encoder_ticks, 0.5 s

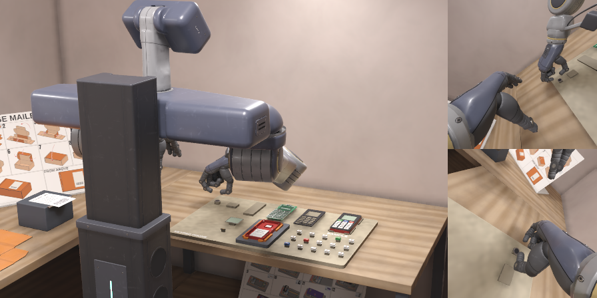R joints -13 71 -52 31 81 -69 -59, 575 147 41, -1 2 -100, 1 100 2, 14, tips 17 27 106, 17 68 108, 6 43 74, -10 40 66, -21 39 60. L joints 7 25 8 128 9 -101 -9, 467 252 161, 26 0 -97, -97 0 -26, 96, tips 15 12 123, 21 -106 124, 4 -106 125, -13 -107 122, -28 -104 102. Torso joints 520. Base. Camera -1191 -782 760, 86 44 -28, 45 -89 -2
1903,2854,1451,2395,2970,1264,1379,14,17,27,106,17,68,108,6,43,74,-10,40,66,-21,39,60,2130,2327,2134,3503,2152,895,1941,96,15,12,123,21,-106,124,4,-106,125,-13,-107,122,-28,-104,102,520,0,0,2048

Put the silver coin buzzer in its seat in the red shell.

1902,2852,1451,2392,2969,1271,1373,14,17,26,106,17,67,108,6,43,75,-10,40,66,-21,39,59,2130,2327,2134,3502,2152,895,1941,96,15,12,123,21,-106,124,4,-106,125,-13,-107,122,-28,-104,102,520,0,0,2048
